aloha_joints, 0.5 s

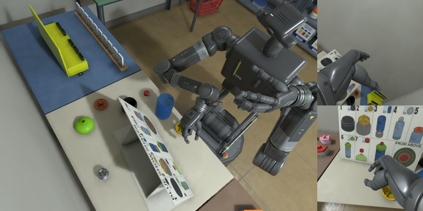R joints 67 22 -62 124 24 -96 107, 490 22 857, 19 53 -83, 94 -34 0, 16, tips 15 25 124, 15 68 126, 6 44 74, -10 40 66, -22 39 60. L joints 85 12 -8 124 43 -91 113, 467 67 1296, 28 -96 9, -96 -28 -2, 96, tips 15 12 123, 21 -106 124, 4 -106 125, -13 -107 122, -28 -104 102. Torso joints 171. Base. Camera 934 136 1723, -43 -33 -84, -73 67 11
[1.484, 0.203, -0.134, 2.159, 0.756, -1.591, 1.966, 1.00, 0.015, 0.012, 0.123, 0.021, -0.106, 0.124, 0.004, -0.106, 0.125, -0.013, -0.107, 0.122, -0.028, -0.104, 0.102, 1.173, 0.384, -1.088, 2.163, 0.412, -1.672, 1.869, 0.16, 0.015, 0.025, 0.124, 0.015, 0.068, 0.126, 0.006, 0.044, 0.074, -0.010, 0.040, 0.066, -0.022, 0.039, 0.060, 0.171, 0.000, 0.000, 0.000]

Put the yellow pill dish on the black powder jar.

[1.484, 0.203, -0.134, 2.158, 0.756, -1.591, 1.965, 1.00, 0.015, 0.012, 0.123, 0.021, -0.106, 0.124, 0.004, -0.106, 0.125, -0.013, -0.107, 0.122, -0.028, -0.104, 0.102, 1.185, 0.331, -1.087, 2.240, 0.323, -1.988, 2.064, 0.16, 0.014, 0.026, 0.124, 0.015, 0.069, 0.125, 0.006, 0.043, 0.074, -0.010, 0.040, 0.066, -0.021, 0.039, 0.060, 0.171, 0.000, 0.000, 0.000]
